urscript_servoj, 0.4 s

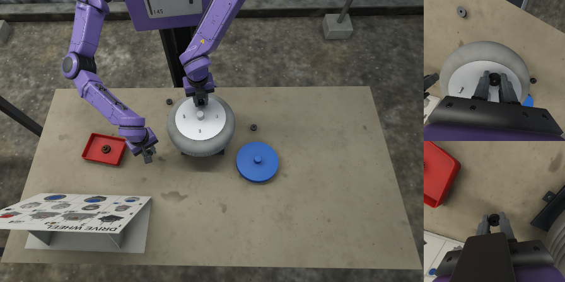R joints 54 27 123 79 -84 -119 -130, 567 -159 51, 0 0 -100, -51 86 0, 24. L joints 140 5 36 108 -23 -53 74, 440 57 165, 0 0 -100, -9 100 0, 24. Torso joints 730. Base. Camera 967 68 957, -42 1 -91, 10 99 -3
servoj([0.9369, 0.4799, 2.1469, 1.3869, -1.4643, -2.0685, -2.2646]) # right
rq_move(190) # right
servoj([2.4388, 0.0864, 0.6255, 1.8920, -0.4095, -0.9266, 1.2878]) # left
rq_move(190) # left
set_torso([0.730])
set_base([0.000, 0.000, 0.0000])

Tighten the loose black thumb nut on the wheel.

servoj([0.9371, 0.4804, 2.1460, 1.3898, -1.4633, -2.0703, -2.2612]) # right
rq_move(218) # right
servoj([2.2653, 0.2890, 0.8156, 1.8966, -0.6804, -1.1296, 0.4832]) # left
rq_move(253) # left
set_base([0.000, 0.000, 0.0004])
